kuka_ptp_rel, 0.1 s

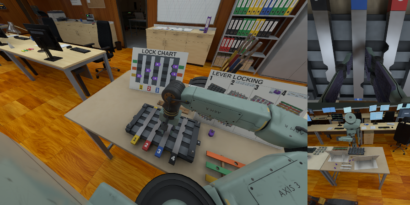R joints 53 103 -77 138 -72 89 -94, 521 98 46, 0 -1 -100, -1 100 -1, 26. Torso joints 619. Base. Camera 231 36 514, 65 32 -68, 44 -90 0

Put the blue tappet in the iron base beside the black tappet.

PTP_REL {A1 0.04, A2 -0.12, A3 -0.33, A4 0.13, A5 -0.32, A6 -0.14, A7 0.02}
GRIP(14.8)
